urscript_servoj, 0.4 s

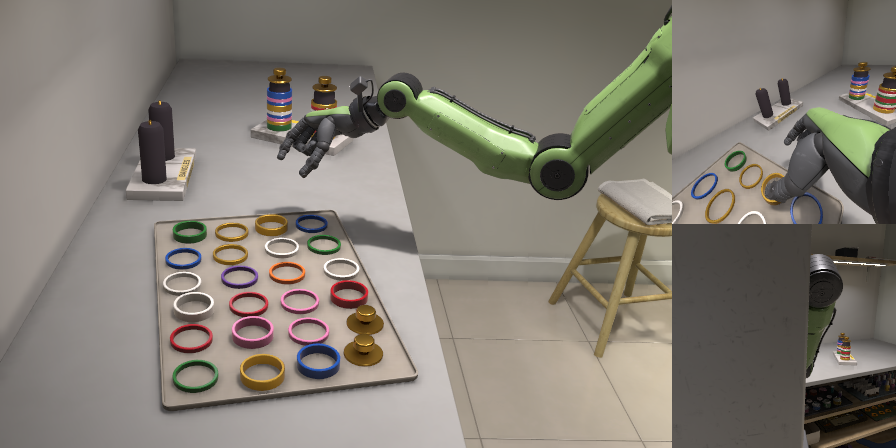R joints 29 -4 83 -58 53, 703 -96 932, 41 53 -74, 79 -61 0, 44, tips 15 6 125, 15 87 126, 6 44 74, -10 40 66. Torso joints 727. Base. Camera 243 1019 1450, 28 -84 -47, -94 -34 5
servoj([0.5022, -0.0630, 1.4507, -1.0127, 0.9204])
rq_move(138)
set_thumb([0.015, 0.006, 0.125])
set_index([0.015, 0.087, 0.126])
set_middle([0.006, 0.044, 0.074])
set_ring([-0.010, 0.040, 0.066])
set_torso([0.727])
set_base([0.000, 0.000, 0.0000])

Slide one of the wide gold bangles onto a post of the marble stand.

servoj([0.5075, -0.0629, 1.4634, -1.0306, 0.9207])
rq_move(139)
set_ring([-0.010, 0.040, 0.065])
set_torso([0.684])
